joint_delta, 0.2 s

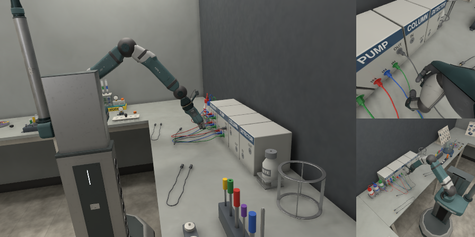R joints 99 46 95 14 80, 2 -625 117, 55 -32 -77, -83 -25 -49, 14, tips 18 27 106, 17 68 108, 6 44 74. Torso joints 690. Base. Camera -1308 -333 588, 95 -12 -30, -15 -99 -8

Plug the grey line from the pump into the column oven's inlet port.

R461494572388444500t500500500i500500500m500500500 B500500500
